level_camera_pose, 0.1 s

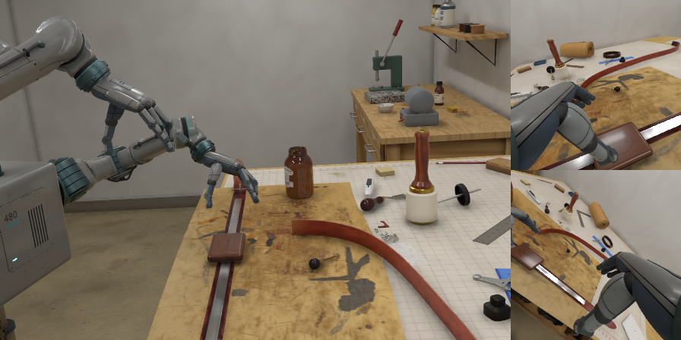R -230 237 1017, 0 100 0, 100 0 2, 93, tips 15 -10 122, 21 103 119, 4 105 123, -13 105 119, -28 101 98. L -90 454 1303, 4 86 -51, -100 6 2, 93, tips 15 9 122, 21 -103 119, 4 -104 123, -12 -104 120, -28 -100 99. Camera 581, -2 28 96, 100 8 0
R442559504500600500600500502093t500500500i500500500m500500500r500500500l500500500 L477613576504586449400506502093t500500500i500500500m500500500r500500500l500500500

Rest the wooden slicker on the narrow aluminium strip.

L480610579i500499500
